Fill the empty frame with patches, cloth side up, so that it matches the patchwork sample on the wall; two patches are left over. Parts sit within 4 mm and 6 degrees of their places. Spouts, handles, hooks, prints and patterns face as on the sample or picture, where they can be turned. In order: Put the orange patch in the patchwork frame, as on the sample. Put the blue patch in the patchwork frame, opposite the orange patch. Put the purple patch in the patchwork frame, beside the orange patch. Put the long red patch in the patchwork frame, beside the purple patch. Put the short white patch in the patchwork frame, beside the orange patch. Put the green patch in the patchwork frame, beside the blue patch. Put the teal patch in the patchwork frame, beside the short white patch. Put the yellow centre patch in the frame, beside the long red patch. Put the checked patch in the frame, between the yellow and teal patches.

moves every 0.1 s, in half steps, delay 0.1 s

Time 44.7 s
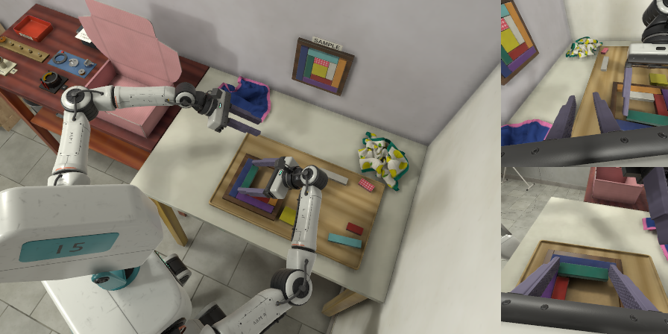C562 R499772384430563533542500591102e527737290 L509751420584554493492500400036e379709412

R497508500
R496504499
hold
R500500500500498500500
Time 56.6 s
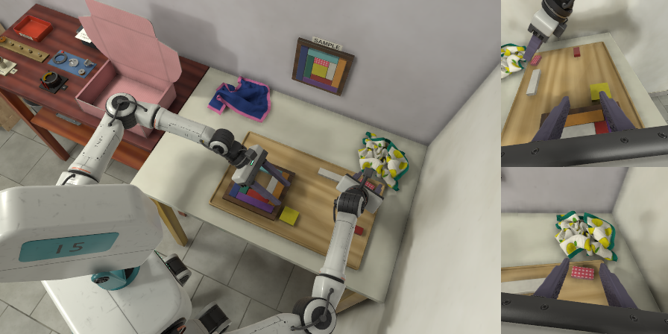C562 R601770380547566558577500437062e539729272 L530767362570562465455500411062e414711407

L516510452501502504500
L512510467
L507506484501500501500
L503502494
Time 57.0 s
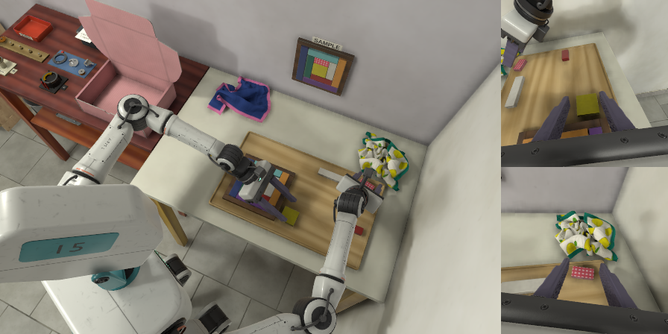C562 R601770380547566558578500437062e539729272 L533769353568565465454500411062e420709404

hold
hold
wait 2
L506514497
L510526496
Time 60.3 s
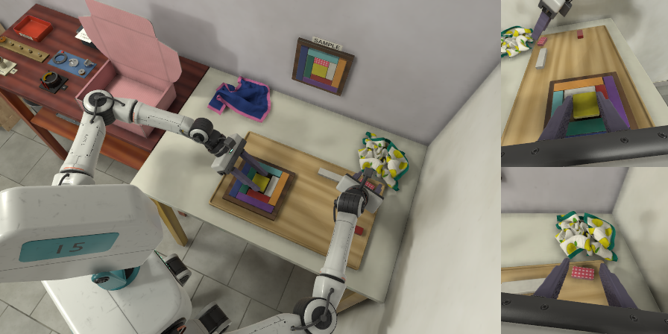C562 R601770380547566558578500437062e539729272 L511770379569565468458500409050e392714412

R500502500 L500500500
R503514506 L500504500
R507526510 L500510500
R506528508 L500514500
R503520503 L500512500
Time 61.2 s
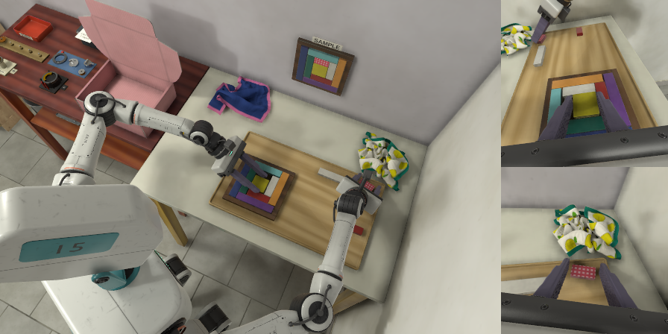C562 R602776382547566558578500437062e538731275 L511773379569565468458500409050e392715412

hold
hold
hold
R499500499500500500494
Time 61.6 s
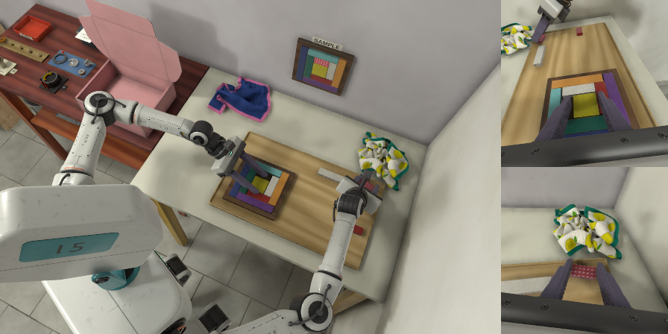C562 R602776382547566558578500437050e538731275 L511773379569565468458500409056e392715412

hold
hold
hold
R501484501 L500490500
R496468501 L497478503500500500534
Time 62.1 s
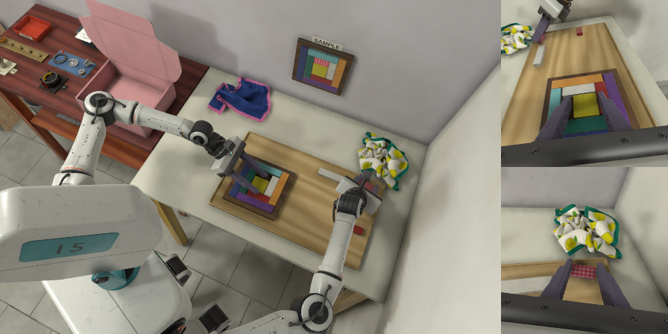C562 R602776382547566558578500437050e538731274 L511773379569565468458500409056e391715412

R477460503 L485466513
R455464504499496499500 L469460529
R431474505499494499500 L451458545e445486499
R411480509500492500500 L437460556
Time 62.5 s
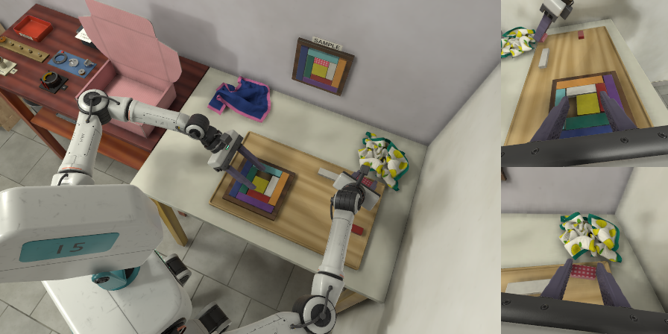C562 R595768382547566559579499438050e540728271 L506765383569565468458500409086e383713412

R400486509501492501500 L432462562
R397494509499492501500 L430468563
R398496510499490501500 L432468565
R397496512499490501500 L430472566
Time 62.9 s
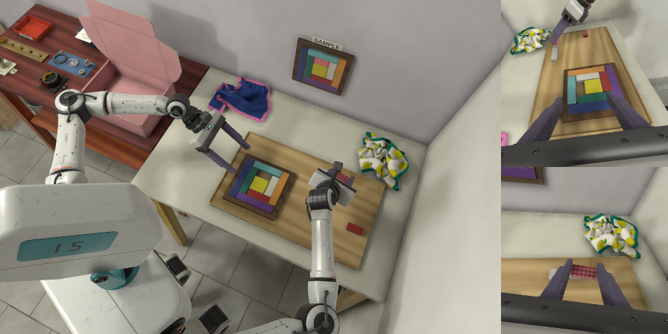C562 R573765384543566562582499443050e540729268 L491757397569565468458500409090e368713410

R395498510500492500500 L429478565
R395500510500492500500 L430482563
R398504510499490501500 L437488559
R398508510499490501500 L444492552
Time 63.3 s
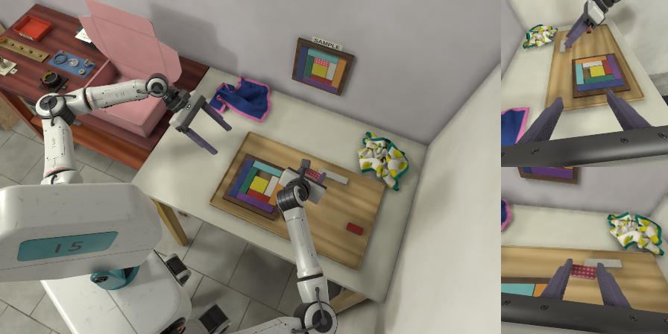C562 R550764387539566564586499449050e539731271 L475752411569565468458500409090e358713407

R398512510500492500500 L457496539
R398514510500492500500e488508530 L471500527
R407516507499492501500e495500520 L486502514e494498497
R418514507499492501500e485508530
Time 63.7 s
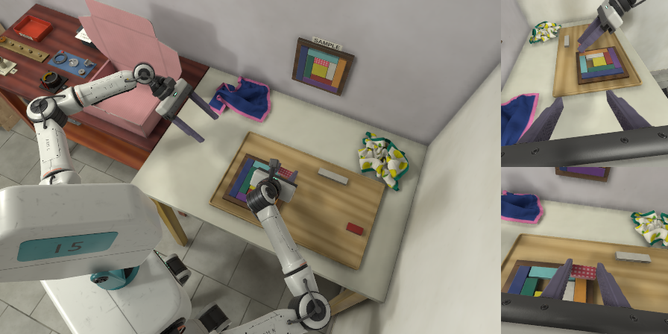C562 R527767389534566567589500454050e536732277 L467752419569565468458500409090e354714405

R435514507500494500500
R456514505 L500502500
R479508502500498500500
hold
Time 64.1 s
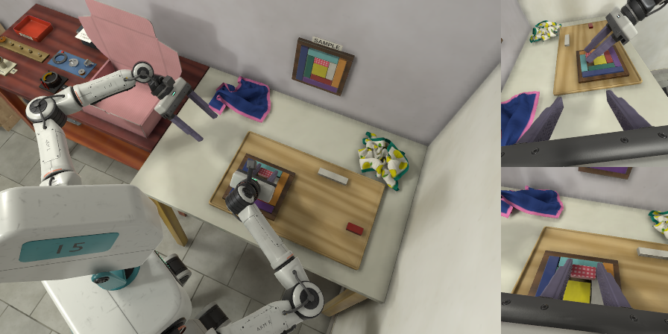C562 R514770390532566568591500458050e533735282 L467751419569565468458500409090e354713405

R500500500
hold
R500500500
R501506501
R501510501501500501500
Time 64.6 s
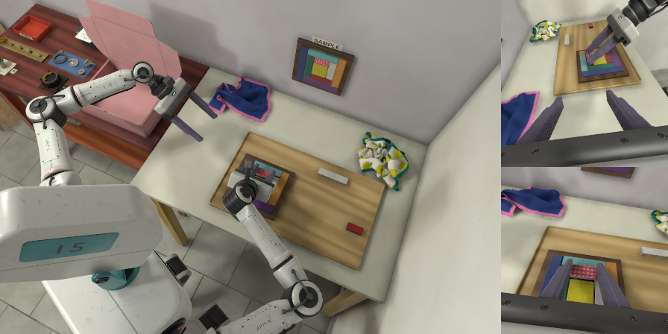C562 R514771390532566568591500458050e533735282 L467751419569565468458500409090e354713405

R500512500
R500512500
R500508500
R500504500500500500510
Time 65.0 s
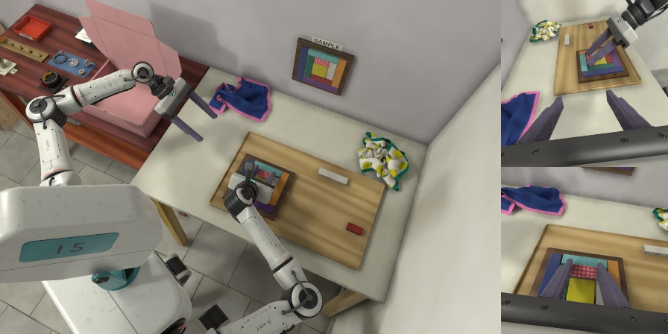C562 R514773390531566568591500458050e533737281 L467752419569565468458500409090e354713405

R500502500500500500506
hold
hold
hold
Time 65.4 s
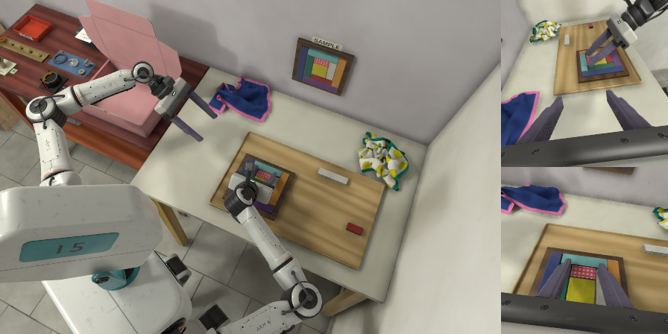C562 R514773390531566568591500458056e533737281 L467751419569565468458500409090e354713405

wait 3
R500488500
R499476499500500500540
R493464487500500500540
R488454475500500500540
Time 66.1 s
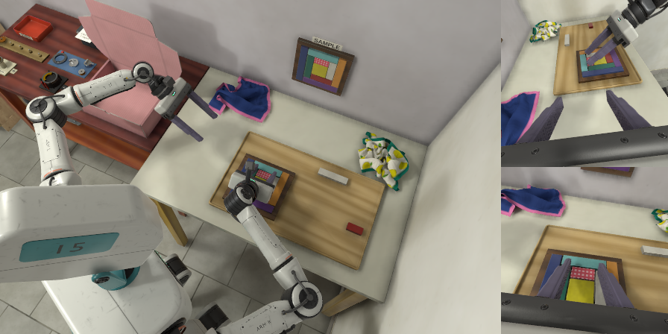C562 R514770390531566568591500458056e534735281 L467751419569565468458500409090e354713405

R484446459500500500540
R477442449500500500540
R475444442497500500540
R475446442
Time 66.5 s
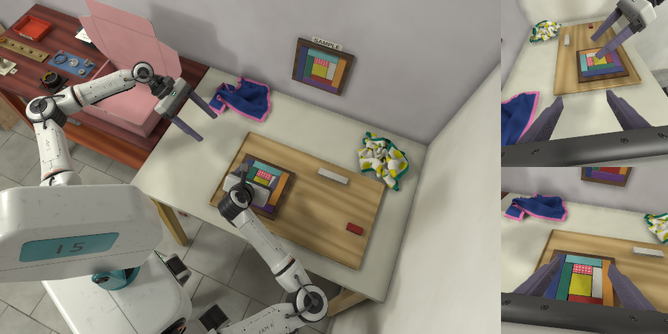C562 R510758380531566569591500458117e537729278 L467751419569565468458500409090e354713405

R477452447
R478460454500500500500
R482474464
R488484475e504484496
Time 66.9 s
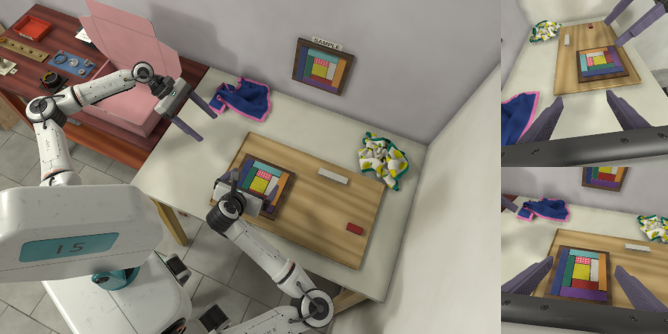C562 R505748369531566568591500458128e538725276 L467751419569565468458500409090e354713405

R496492487
hold
hold
hold
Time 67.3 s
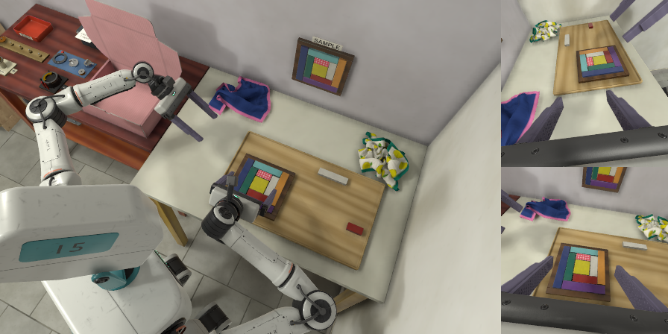C562 R504746366531566568591500458128e539724276 L467752419569565468458500409090e354713405

hold
hold
hold
hold
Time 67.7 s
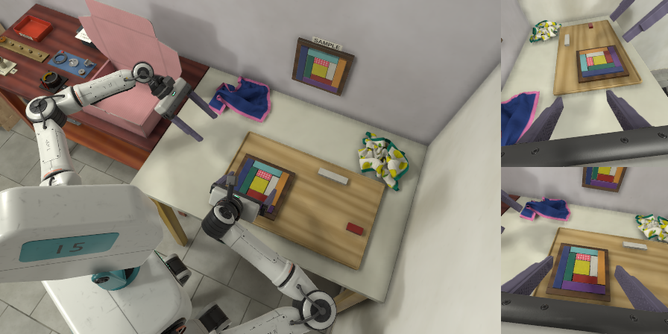C562 R504746366531566568591500458128e539724276 L467751419569565468458500409090e354713405

hold
hold
hold
hold
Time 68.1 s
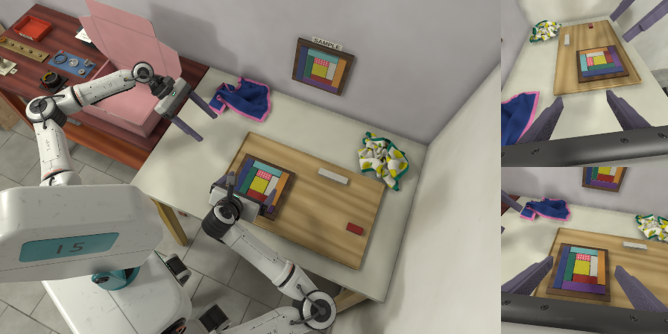C562 R504746366531566568591500458128e539724276 L467751419569565468458500409090e354713405

done
